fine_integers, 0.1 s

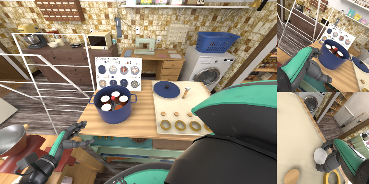R 93 -740 24, 0 -1 -100, 0 -100 1, 59, tips 15 9 124, 24 84 125, 6 83 125, -10 40 63, -21 39 57. L 355 57 174, 13 -87 -47, -99 -14 -1, 90, tips 15 6 124, 21 -99 126, 4 -100 125, -12 -100 122, -28 -100 105. Base. Head -32 42. Camera 77 -44 598, 62 -39 -68, -52 -85 1
9268,-74010,2358,31304,40,63,5906,1519,942,12446,2409,8378,12544,623,8319,12543,-963,4036,6255,-2144,3937,5681,35536,5714,17382,16839,-14758,10189,9013,1518,585,12404,2102,-9903,12564,407,-9953,12525,-1241,-9999,12161,-2802,-9963,10481,0,0,0,-5501,7388

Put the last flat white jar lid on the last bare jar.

9267,-74019,2874,31304,41,64,4438,1529,1219,12446,2358,8239,12542,624,8195,12533,-968,4041,6155,-2130,3934,5632,35555,5738,17374,16838,-14757,10189,9011,1535,590,12402,2097,-9922,12559,403,-9973,12524,-1245,-9981,12164,-2809,-9931,10444,-5,-4,0,-5496,7381
